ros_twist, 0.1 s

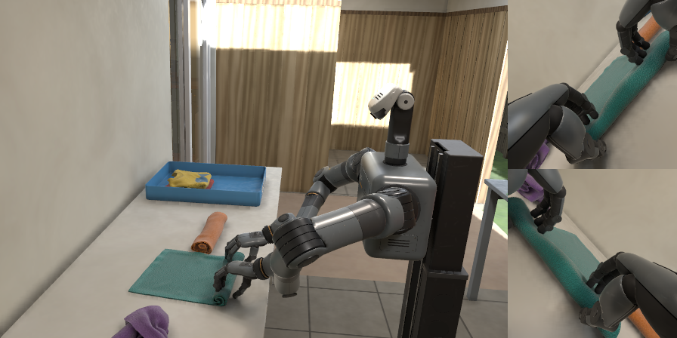R 517 -100 827, 41 -2 -91, 88 24 40, 34, tips 16 22 124, 26 73 125, 6 73 125, -15 72 121. L 518 70 827, 41 -1 -91, -87 30 -39, 36, tips 17 -21 123, 26 -72 125, 6 -73 124, -15 -72 121. Base. Camera 332 1263 1605, 9 -95 -30, -99 -11 3

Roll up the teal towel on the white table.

right_twist: {linear: {x: 0.010, y: -0.001, z: 0.001}, angular: {x: 0.00, y: -0.14, z: 0.01}}
right_gripper: {position: 0.007}
right_thumb: {thumb_x: 0.011, thumb_y: 0.105, thumb_z: -0.039}
right_index: {index_x: -0.001, index_y: -0.062, index_z: -0.019}
right_middle: {middle_x: 0.000, middle_y: -0.039, middle_z: -0.010}
right_ring: {ring_x: -0.008, ring_y: -0.013, ring_z: 0.000}
left_twist: {linear: {x: 0.004, y: 0.005, z: -0.003}, angular: {x: -0.05, y: -0.14, z: -0.01}}
left_gripper: {position: 0.011}
left_thumb: {thumb_x: 0.007, thumb_y: -0.107, thumb_z: -0.031}
left_index: {index_x: -0.011, index_y: 0.058, index_z: -0.010}
left_middle: {middle_x: 0.000, middle_y: 0.038, middle_z: -0.010}
left_ring: {ring_x: 0.002, ring_y: 0.010, ring_z: 0.000}
cmd_vel: {linear: {x: 0.000, y: 0.000}, angular: {z: 0.00}}
